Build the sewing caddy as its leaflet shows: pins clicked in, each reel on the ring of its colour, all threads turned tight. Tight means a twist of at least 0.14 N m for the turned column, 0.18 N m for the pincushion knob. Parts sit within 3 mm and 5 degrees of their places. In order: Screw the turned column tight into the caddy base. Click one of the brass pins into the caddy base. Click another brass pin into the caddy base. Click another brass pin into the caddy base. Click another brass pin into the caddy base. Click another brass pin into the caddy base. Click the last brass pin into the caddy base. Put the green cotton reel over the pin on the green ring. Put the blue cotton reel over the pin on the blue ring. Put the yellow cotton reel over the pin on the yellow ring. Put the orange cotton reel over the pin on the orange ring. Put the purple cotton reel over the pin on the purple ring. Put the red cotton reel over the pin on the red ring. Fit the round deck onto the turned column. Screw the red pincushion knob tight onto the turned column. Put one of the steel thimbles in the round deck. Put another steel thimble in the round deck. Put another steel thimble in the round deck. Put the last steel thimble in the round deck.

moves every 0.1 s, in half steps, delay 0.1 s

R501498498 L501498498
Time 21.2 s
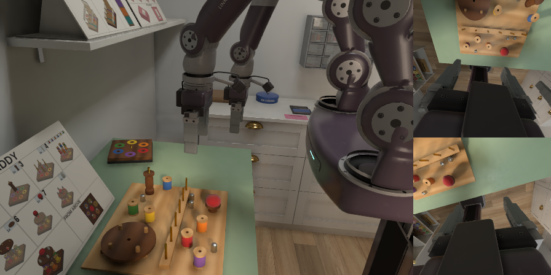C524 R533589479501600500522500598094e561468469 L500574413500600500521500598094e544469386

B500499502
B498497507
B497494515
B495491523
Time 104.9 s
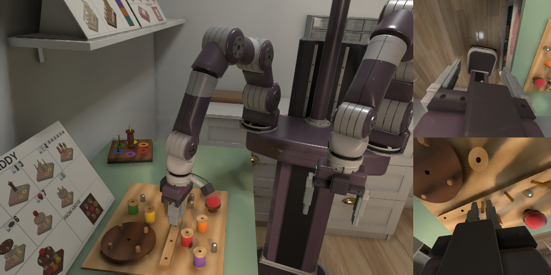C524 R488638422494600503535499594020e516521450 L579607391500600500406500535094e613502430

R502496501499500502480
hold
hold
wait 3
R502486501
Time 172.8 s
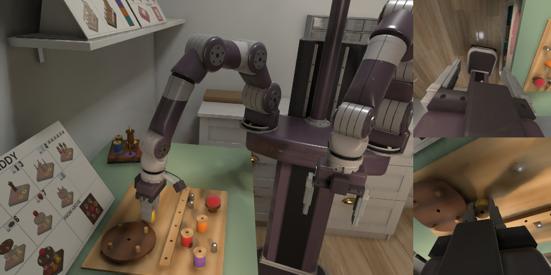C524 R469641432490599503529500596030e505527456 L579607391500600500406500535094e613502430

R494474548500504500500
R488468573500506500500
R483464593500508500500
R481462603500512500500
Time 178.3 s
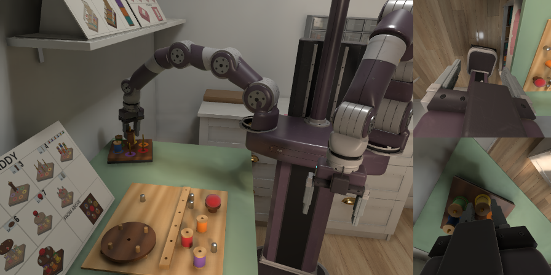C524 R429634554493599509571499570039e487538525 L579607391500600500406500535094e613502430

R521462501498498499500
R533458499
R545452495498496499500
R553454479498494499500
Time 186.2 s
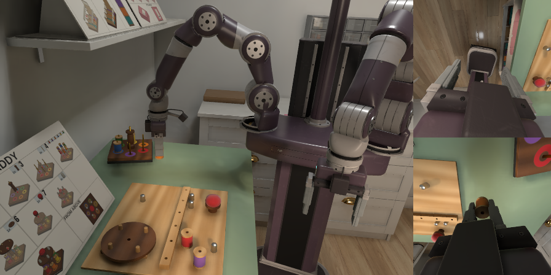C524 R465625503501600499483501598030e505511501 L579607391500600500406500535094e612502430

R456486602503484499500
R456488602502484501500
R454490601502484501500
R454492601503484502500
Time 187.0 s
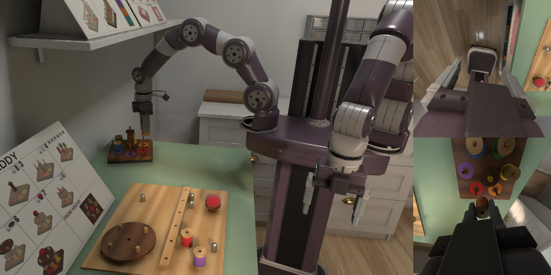C524 R446622543501600499462501592030e495523522 L579607391500600500406500535094e613502430

R487502532
R496502514
R500502504
hold
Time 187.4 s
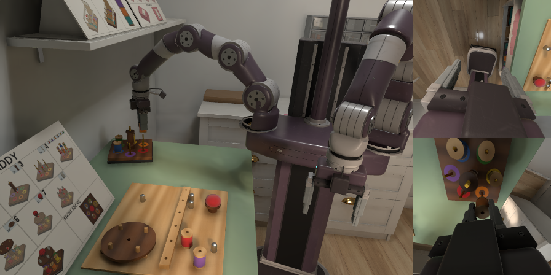C524 R443623549501600500459500591030e494526524 L579607391500600500406500535094e613502430

hold
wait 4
R501498498
hold
R503498499
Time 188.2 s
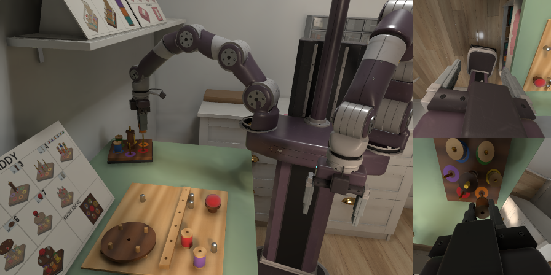C524 R443623549501600500459500591030e494526524 L579607391500600500406500535094e613502430

hold
R503498499
R501504498
R501512498501500503500
R503516499
R503516499
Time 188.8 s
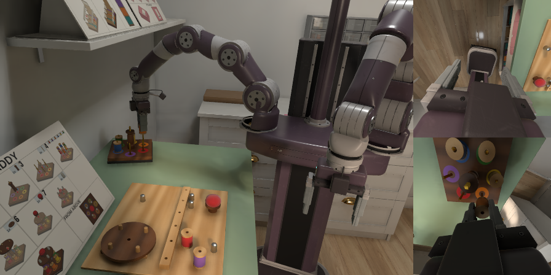C524 R443624549500600500459500591030e494526524 L579607391500600500406500535094e613502430

R503522499
R500530500
R500538500
R503542499
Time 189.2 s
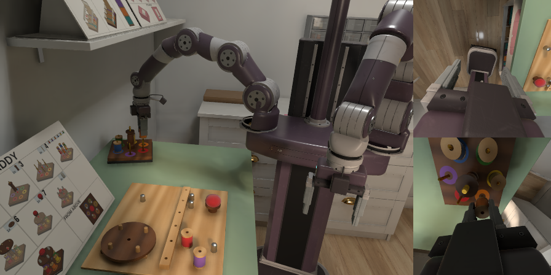C524 R443631549500600500460500591030e492531525 L579607391500600500406500535094e613502430

R503536499
R502524501
R503512499
hold
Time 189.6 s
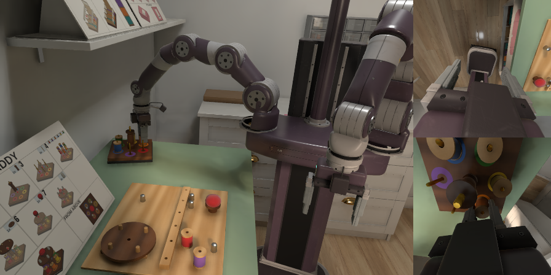C524 R443637549499600500460500591030e490534525 L579607391500600500406500535094e613502430

R503502499
hold
R503502499500500500510
R503502499500500500509
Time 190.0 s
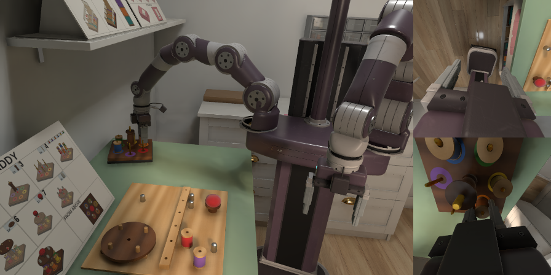C524 R443637549499600500459499591033e490534525 L579607391500600500406500535094e613502430

hold
hold
R503496499
R503484499
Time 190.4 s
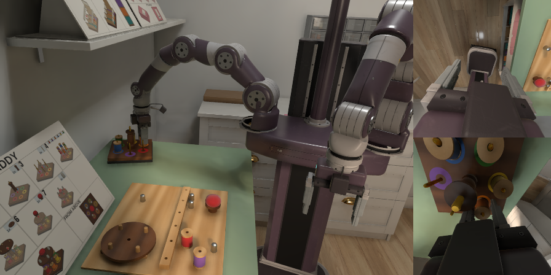C524 R443638549500600500459500591039e490535525 L579607391500600500406500535094e613502430

R503472499
R503464499
R502464497
R507468485
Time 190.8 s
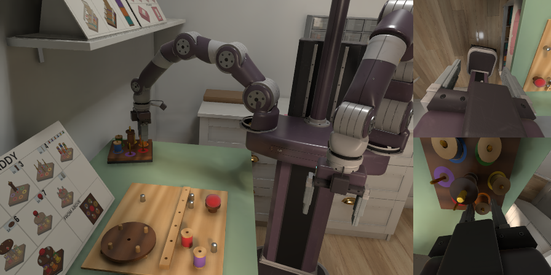C524 R443633549499600500459499591039e492530524 L579607391500600500406500535094e613502430

R515472467500502500500
R524468442500504500500
R531464423500506500500
R539470406498508499500
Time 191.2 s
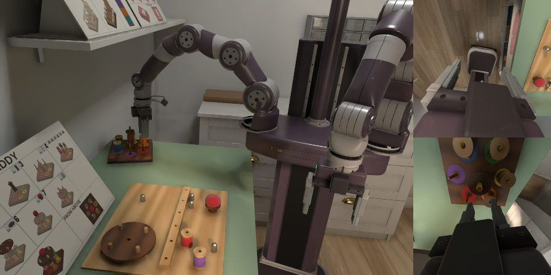C524 R446626540499600501461499592039e496521518 L579607391500600500406500535094e613502430

R542480397498510499506
R543492392498510499500
R544498391498510499500
R544500391498510499500
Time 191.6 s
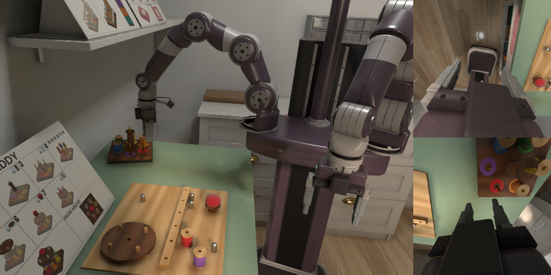C524 R455623518499600501468499595045e502513506 L579607391500600500406500535094e612502430

R544500391498510499500
R543502392497510498500
R546504392497510498500
R546504392498510499500
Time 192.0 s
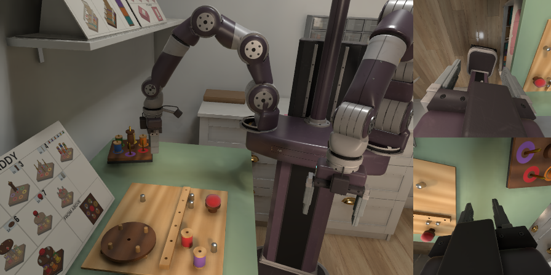C524 R463623499499600501474499597045e505510497 L579607391500600500406500535094e612502430

R544506391498510499500
R544504391497510501500
R544504391497510501500
R546504392497510498500
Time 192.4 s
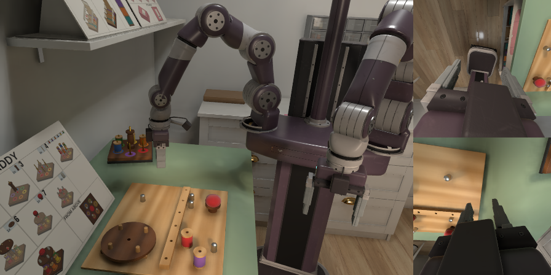C524 R473625473499600502482498598045e511508481 L579607391500600500406500535094e612502430

R546506392497510498500
R546506392496510500500
R546506392496510500500
R546504392498510499500
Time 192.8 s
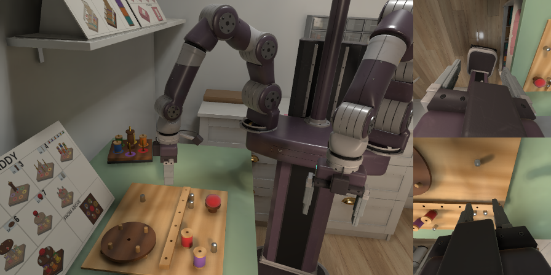C524 R483626451499600501490499599045e515510469 L579607391500600500406500535094e612502430

R546504392498510499500
R544506391496510500500
R545506389496510500500
R546506392498510499500
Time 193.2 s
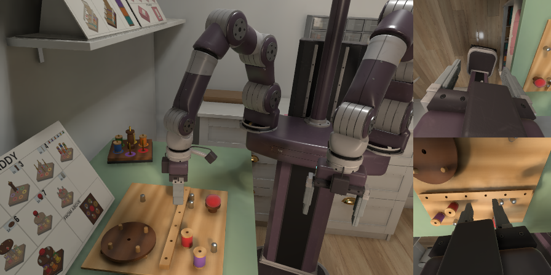C524 R492628429499600501497499600045e520514456 L579607391500600500406500535094e612502430

R546506392498510499500
R546508392497508498500
R543508395496508500500
R538508411497506501500
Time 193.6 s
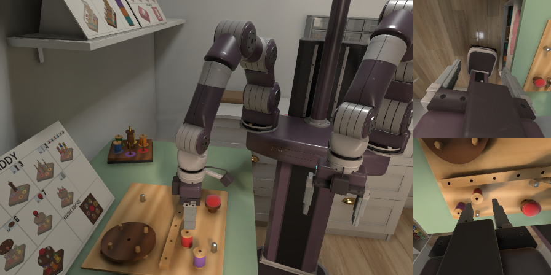C524 R501630406500600501504499600045e525520444 L579607391500600500406500535094e613502430

R530508429498504499500
R518508455
R508508479497502501500
R504506493
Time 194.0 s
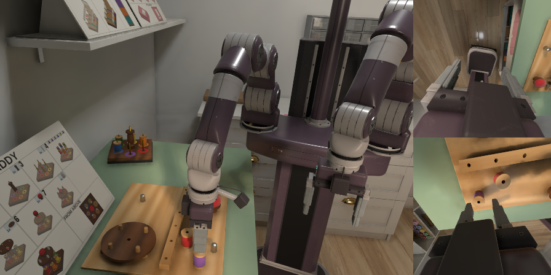C524 R506632394500600501507499600045e527525438 L579607391500600500406500535094e613502430

R503506499
hold
hold
hold
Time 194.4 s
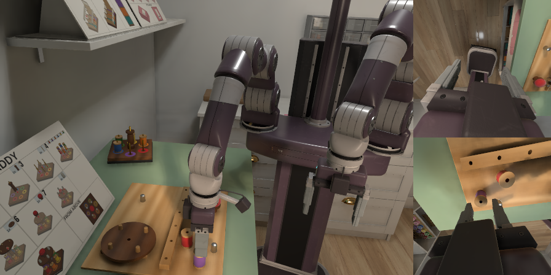C524 R506633393499600500508500600045e527526437 L579607391500600500406500535094e613502430

hold
hold
R501498503
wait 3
R500506500
R497516498
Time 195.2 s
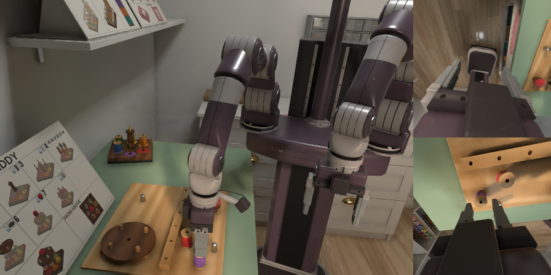C524 R506633393499600500508500600045e527526437 L579607391500600500406500535094e613502430

R497530498
R498536499
R499532502500502500500
R500522500
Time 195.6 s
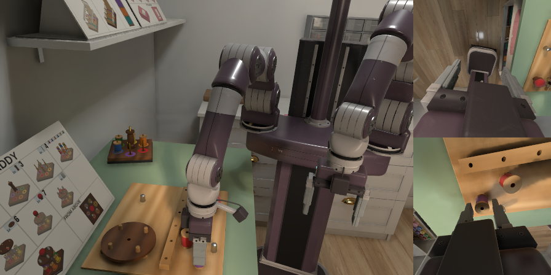C524 R505640393500600501508499600045e526530435 L579607391500600500406500535094e613502430

R502510501
hold
hold
R502498501500500500460
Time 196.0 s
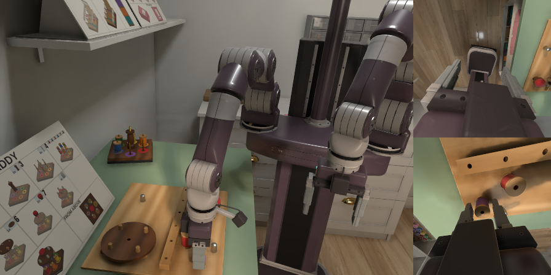C524 R505642393500600500508500600045e525532434 L579607391500600500406500535094e613502430

R502498501500500500460
R502498501500500500460
R502498501500500500490
R501498503500500500490
R501498503500500500490
hold
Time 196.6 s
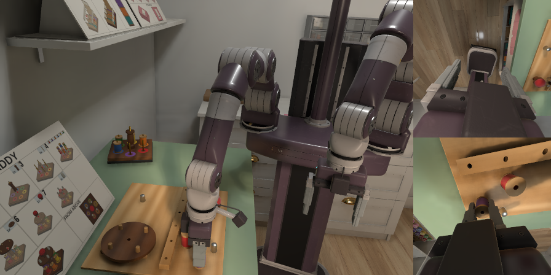C524 R505642393500600501508499600030e525532434 L579607391500600500406500535094e613502430

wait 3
R502486501
R500468504
R492446521500502500500
R480434540500506500500
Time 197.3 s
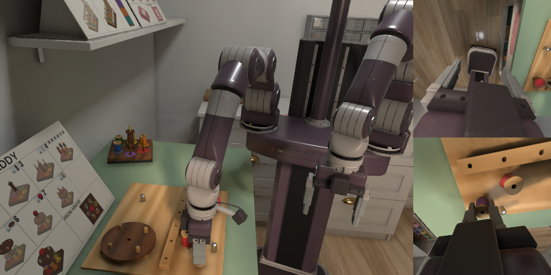C524 R505638393500600500509500600030e525528437 L579607391500600500406500535094e613502430

R468438563500512500500
R460452581500516500500
R451468594500518500500
R447478601503520499500
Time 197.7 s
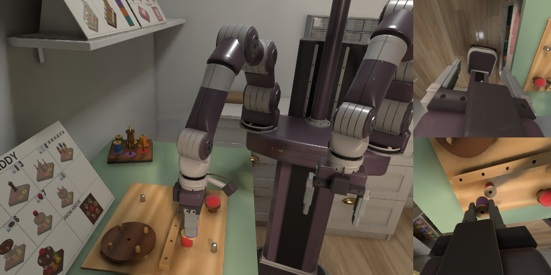C524 R498627407500600499517501598030e522517449 L579607391500600500406500535094e613502430

R447486606503522499500
R447490606502522501500
R447492606502522501500
R447494606503524502500
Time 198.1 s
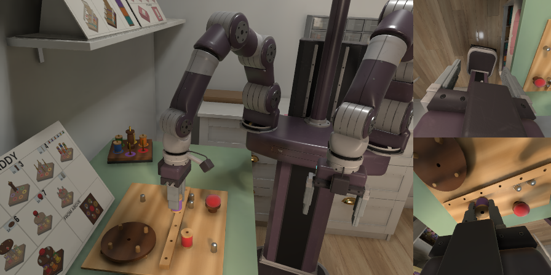C524 R486624428500600499532501595030e516512461 L579607391500600500406500535094e613502430

R446494607503524502500
R446496607502522501500
R446496607502522501500
R447496606502522501500
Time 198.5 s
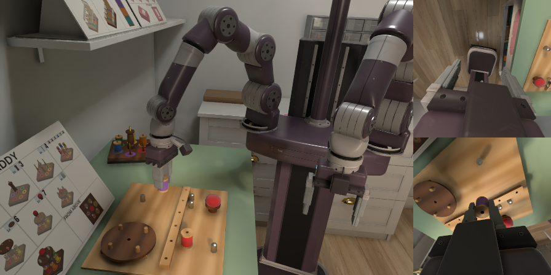C524 R474623450500600499548501588030e510510473 L579607391500600500406500535094e612502430

R447494606502524501500
R448494607502524501500
R448496607504522500500
R447496606503522502500
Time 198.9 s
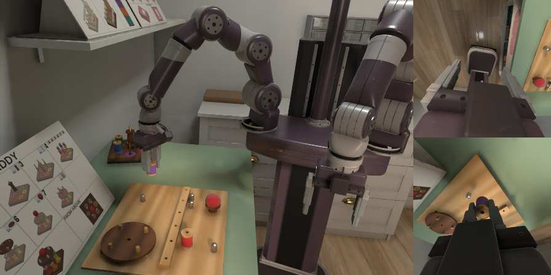C524 R463623471501600499561500579030e504511484 L579607391500600500406500535094e613502430

R446496607502522501500
R448494607502522501500
R448494607502522501500
R447496606502522501500
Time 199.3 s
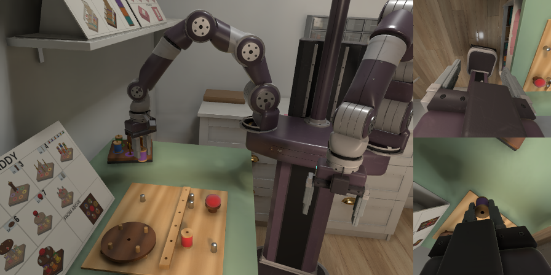C524 R451622493501600499573500568030e498515496 L579607391500600500406500535094e613502430

R447496606502520501500
R448496607503518502500
R453496595503516502500
R460496584502514501500
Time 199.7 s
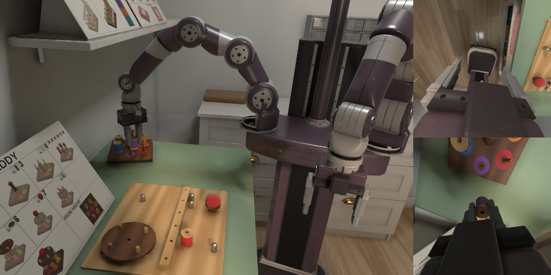C524 R439622514501600500582500557030e492521506 L579607391500600500406500535094e613502430

R472498560502510501500
R481500538502508501500
R491502518
R499502506
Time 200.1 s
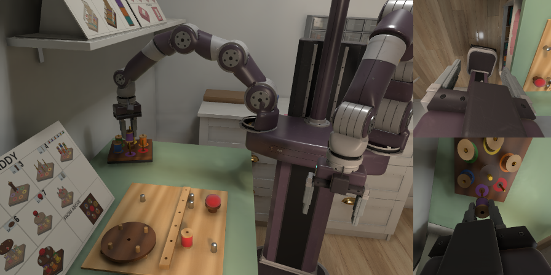C524 R434622525501600500586499551030e489526511 L579607391500600500406500535094e613502430

hold
R502498501
hold
hold
R503506502501500503500
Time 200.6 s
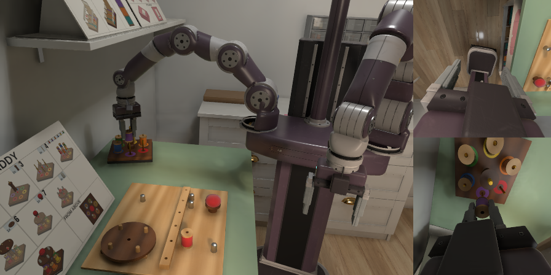C524 R433622525501600500586499551030e489526511 L579607391500600500406500535094e613502430

R505514503
R503516502501500503500
R502516501
R503522499
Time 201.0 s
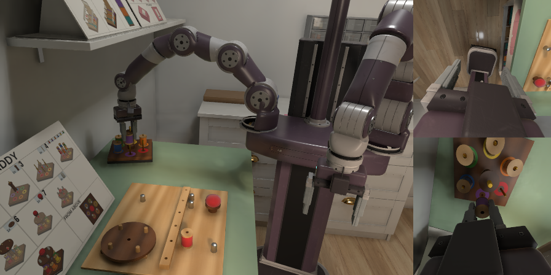C524 R434626526499600501586500551030e489527511 L579607391500600500406500535094e613502430

R503530499
R503538499
R502542501
R502536501
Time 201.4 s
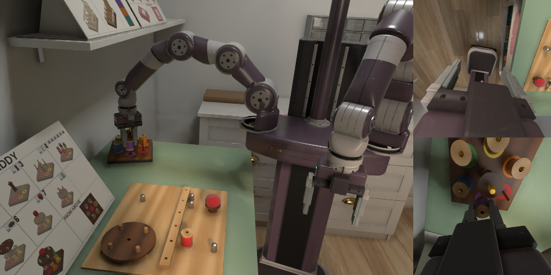C524 R434634526499600501586500551030e486532512 L579607391500600500406500535094e613502430

R502526501
R502512501502500501500
R502502501
hold
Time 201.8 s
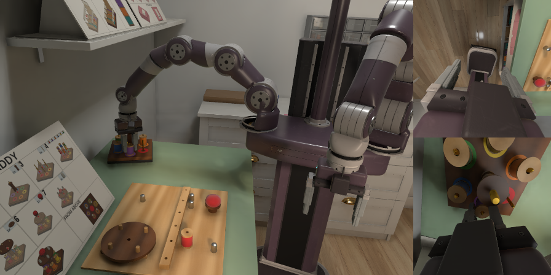C524 R434637526499600501586500551030e485534512 L579607391500600500406500535094e613502430

hold
R502502501500500500510
R502502501500500500509
hold
hold
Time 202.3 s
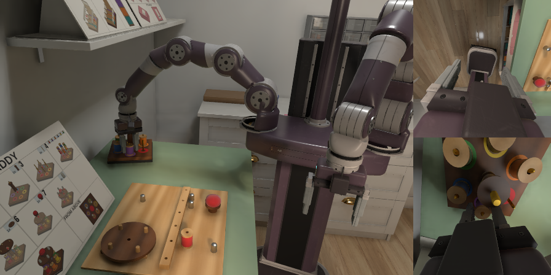C524 R433638526499600501586500551039e485535512 L579607391500600500406500535094e613502430

R503490499
R503478499
R503468499
R503466499
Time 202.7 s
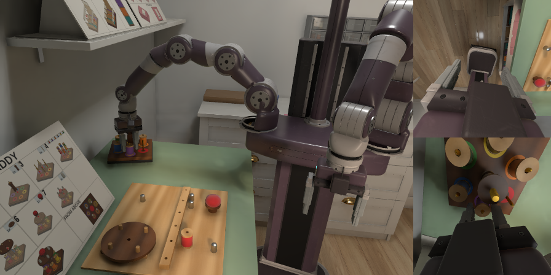C524 R434634526499600501586500551039e486532512 L579607391500600500406500535094e613502430

R507472493500498500500
R514480478
R527486456500496500500
R539486430500492500500
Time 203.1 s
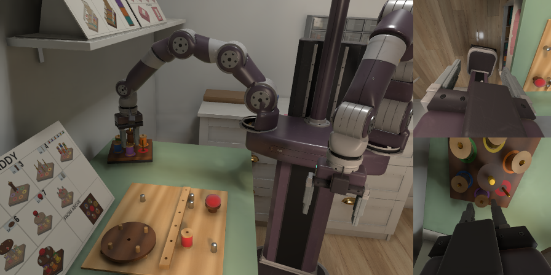C524 R436630521499600501585500553039e489527509 L579607391500600500406500535094e613502430

R547486412498488499500
R554490402498488499500
R555494400498488499507
R556496398498486499500
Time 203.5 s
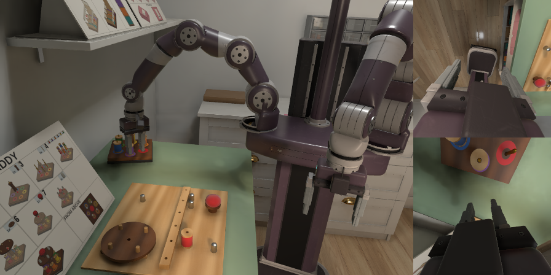C524 R447628501499600501580500560041e495519498 L579607391500600500406500535094e613502430

R556498398498486499500
R557498396498486499500
R556500398498484499500
R554500397498484499500
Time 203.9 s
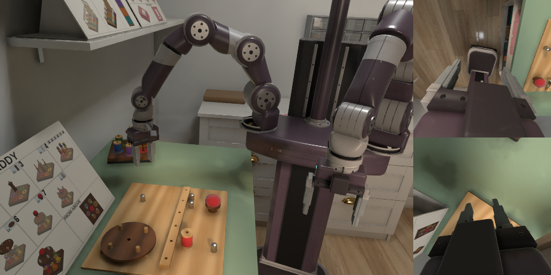C524 R458628480498600502573500568046e501515486 L579607391500600500406500535094e612502430

R557502396498486499500
R555500395497486498500
R557502396497484498500
R556502398498484499500
